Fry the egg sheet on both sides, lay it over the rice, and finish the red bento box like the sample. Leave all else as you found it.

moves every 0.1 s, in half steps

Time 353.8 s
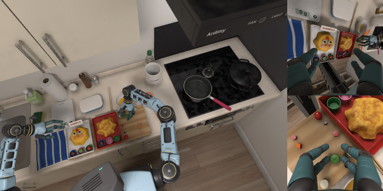C563 R450786352481587454408500539026t518479632i519521631m481522631r481479631e516720327 L356740318547585524575447539086t519551631i519449631m481449631r481551631e333714230

Rt500502500i500499500m500498500r500501500
Rt500505498i500494498m500494498r500507498
Rt500501500i500498500m500496500r500502500
Rr500503500
Rm500496500
Rr500503499
R503496498m500496500
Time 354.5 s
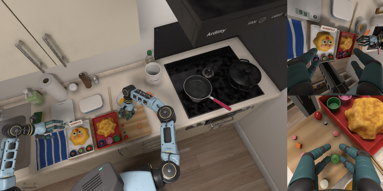C563 R450786352481587454408500539018t518483632i519517631m481519632r481481632e516720327 L356740318547585524575447539086t519551631i519449631m481449631r481551631e333714230

R503492498m500495499r500504499
R503478498r500504499
R502460496
R502456496m500495498r500505498
R503468498
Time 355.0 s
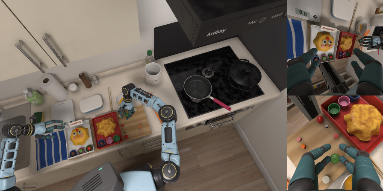C563 R450781352481587454408500539018t518483632i519517631m481518632r481481632e518718327 L356740318547585524575447539086t519551631i519449631m481449631r481551631e333714230

Rm500495498r500506498
R502496499m500494498
hold
Rr500506498
Rr500507498
hold
Rm500493498
Rr500507498
Rr500508498
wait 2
R499480491500496500500
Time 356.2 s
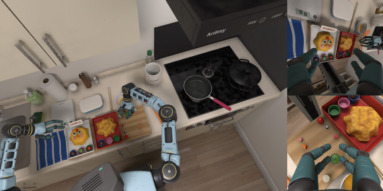C563 R450779352481587454408500539018t518483632i519517631m481518631r481482631e518717327 L356740318547585524575447539086t519551631i519449631m481449631r481551631e333714230

R492466479500490500500m500492498r500508498e494480501
R472464447500472500500e477474500
R451476413500452500500
R434488388500438500500m500492497r500509497
R427496378500432500500
